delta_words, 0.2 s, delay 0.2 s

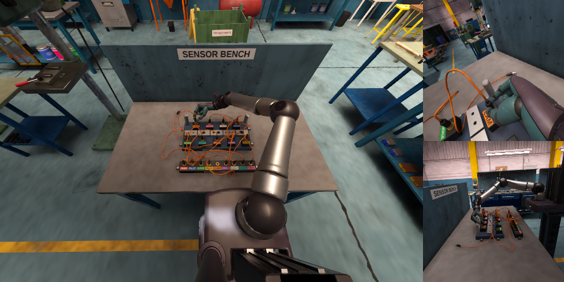R -94 661 586, -55 58 -60, -72 4 70, 2, tips 16 34 124, 16 58 125, 7 45 63, -10 43 56, -22 42 51. Base. Head 0 57. Camera 763, 0 84 54, 100 0 0

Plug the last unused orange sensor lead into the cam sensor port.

R down 7 tipleft 2 close 2t502516494i502485494m500500500r500500500l500500500 B500500500
